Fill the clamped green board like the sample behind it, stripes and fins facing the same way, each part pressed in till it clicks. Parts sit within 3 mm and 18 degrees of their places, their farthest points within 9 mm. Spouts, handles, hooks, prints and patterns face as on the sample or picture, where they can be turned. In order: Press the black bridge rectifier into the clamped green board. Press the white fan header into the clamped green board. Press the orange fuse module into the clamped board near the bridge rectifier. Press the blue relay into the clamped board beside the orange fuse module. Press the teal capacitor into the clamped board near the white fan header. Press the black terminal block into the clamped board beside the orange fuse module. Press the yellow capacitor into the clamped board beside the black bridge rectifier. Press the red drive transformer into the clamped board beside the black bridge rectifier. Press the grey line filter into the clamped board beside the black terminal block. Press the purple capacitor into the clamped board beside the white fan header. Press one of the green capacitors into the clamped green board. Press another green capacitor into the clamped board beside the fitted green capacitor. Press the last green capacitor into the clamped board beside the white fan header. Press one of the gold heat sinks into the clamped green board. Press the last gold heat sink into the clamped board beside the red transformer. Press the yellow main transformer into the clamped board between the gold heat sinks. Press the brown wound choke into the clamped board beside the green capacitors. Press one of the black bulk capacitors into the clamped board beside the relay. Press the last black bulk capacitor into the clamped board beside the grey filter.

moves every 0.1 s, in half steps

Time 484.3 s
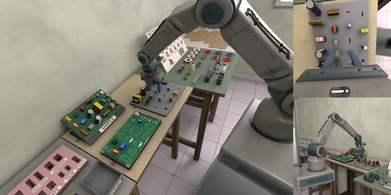C539 R501634428511598517586500449049e545522369

R554498621517500492500
R554498621517500492500
R550500613514500492500
R545502600512500493500
R533508576509500495500
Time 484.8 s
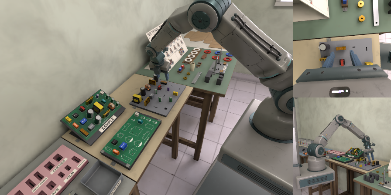C539 R515634460518594530586500449049e544528381

R520518548506500498500
R510522522
R503518507
R500510500
R499506498
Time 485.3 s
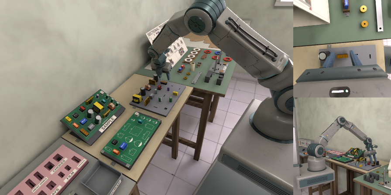C539 R517638465519593532586500449049e542531385

hold
hold
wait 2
R499504498491500505500
R497510497482500509500
R500518497477500513500
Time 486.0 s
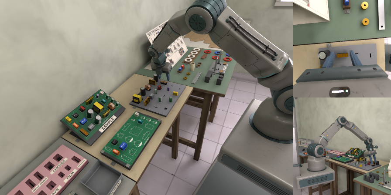C539 R517639464516595526586500449049e544531388

R498524494477500513500
R495528494479500515500e531504555
R495528494479500515500
R498518494477500513500
R497510493477500513500
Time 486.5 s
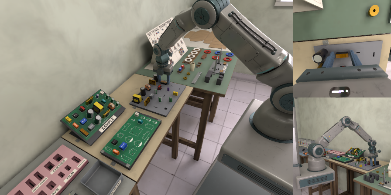C539 R516645463504600506586500449049e552532401

R497502497486500508500
R500500500495500504500
hold
R500500500500500500460
R501500502500500500460
